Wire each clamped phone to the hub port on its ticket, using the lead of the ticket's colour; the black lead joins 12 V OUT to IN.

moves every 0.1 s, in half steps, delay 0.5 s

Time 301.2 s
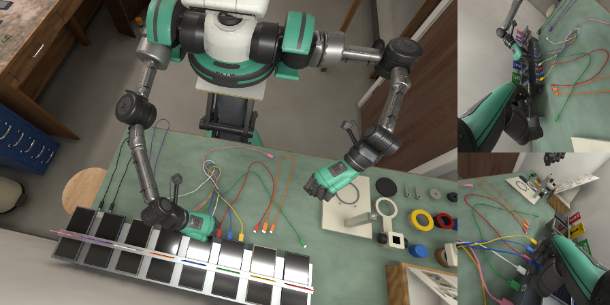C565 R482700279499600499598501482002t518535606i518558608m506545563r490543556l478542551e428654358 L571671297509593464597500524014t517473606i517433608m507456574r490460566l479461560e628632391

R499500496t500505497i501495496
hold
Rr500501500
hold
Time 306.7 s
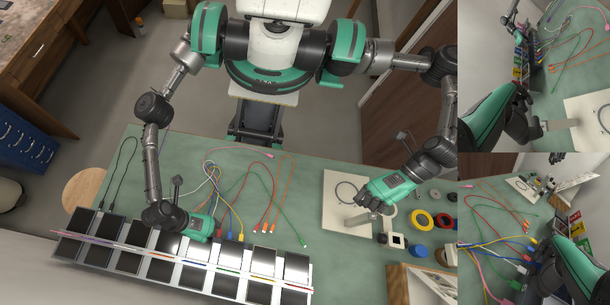C565 R482700279499600502598501481002t517534606i519558607m506545563r490543556l478542551e442655360 L604671289509593464597500524014t517473606i517433608m507456574r490460566l479461560e662632383

R502500498526502496500
R502500500520502496500t501507496e601448457
R503498503510500498500t501508496i500495498e572462474
R498498502502500502500t501506497i500496499e531484491
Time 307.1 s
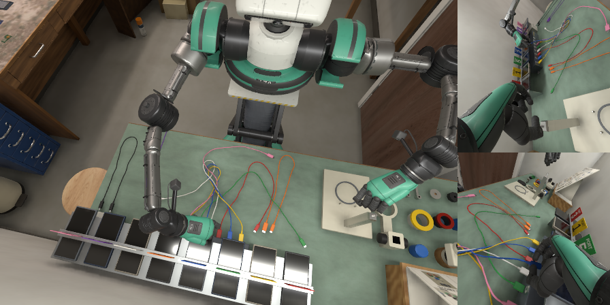C565 R482700279501599514598502480002t517534606i519558607m506545563r490543556l478542551e447653356 L604671289509593464597500524014t517473606i517433608m507456574r490460566l479461560e662632383

hold
hold
Ri501495497
hold
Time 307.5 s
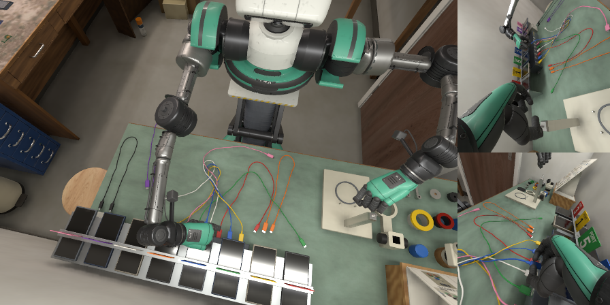C565 R482700279505595531598502479002t517534606i519558607m506545563r490543556l478542551e465645347 L604671289509593464597500524014t517473606i517433608m507456574r490460566l479461560e662632383

R500498502e464518512
R501496514e419542530
R494484528498504500500
R489470535496510499500
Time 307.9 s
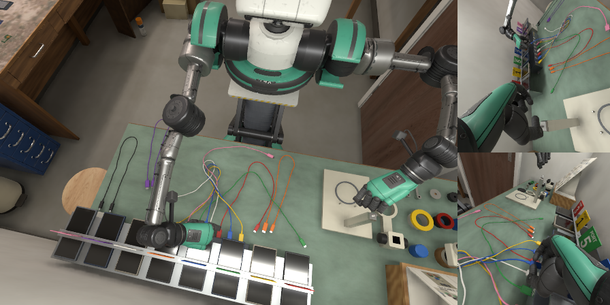C565 R482700280505595532598502479002t517535606i518558608m506545563r490543556l478542551e469643346 L604671289509593464597500524014t517473606i517433608m507456574r490460566l479461560e662633383

R481458535494516499500t500507496i501494496
R474448532490520500500t501508496i502492496
R464452531490524502500t501509495i502491495
R455464528490526502500t501506497i501495497
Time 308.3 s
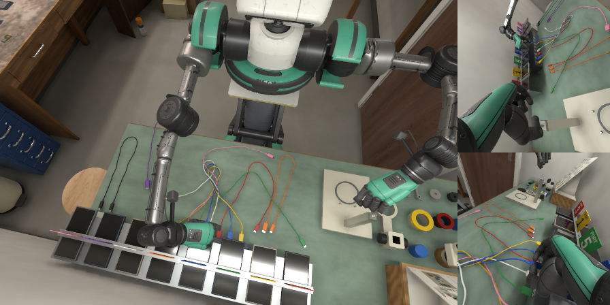C565 R482699280504595532598503479002t518535606i518558608m506545563r490543556l478542551e461647349 L605671289509593464597500524014t517473606i517433608m507456574r490460566l479461560e662632383

R451488527488528503500t501507497i501494497
R451514527487530505500t501506497i501495497
R456532524487530505500t500505497
R464542520489530505500i500495497e458506569
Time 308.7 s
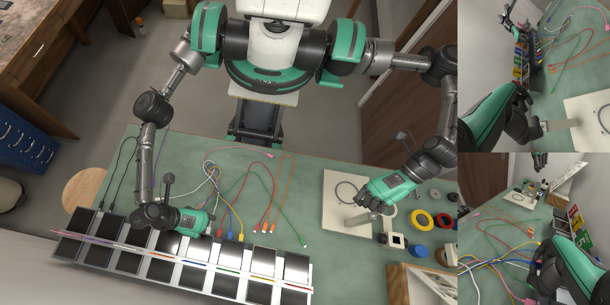C565 R479693287506596528595502470002t517535606i518558608m506545563r490543556l478542551e440653361 L604671289509593464597500524014t517473606i517433608m507456574r490460566l479461560e662632383

R469550517489532506500
R472552514490532508500
R476554513490530508500
R478556511490530508500
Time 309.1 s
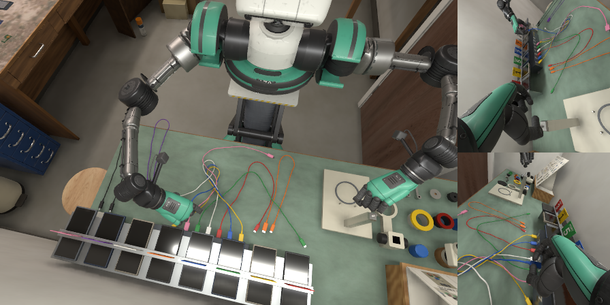C565 R468689293508598516586501449002t518535606i519558608m506545563r490543556l478542551e426655375 L604671289509593464597500524014t517473606i517433608m507456574r490460566l479461560e662632383

R480560511490530510500
R482562510490528510500
R484562510492526508500
R486560509493524508500
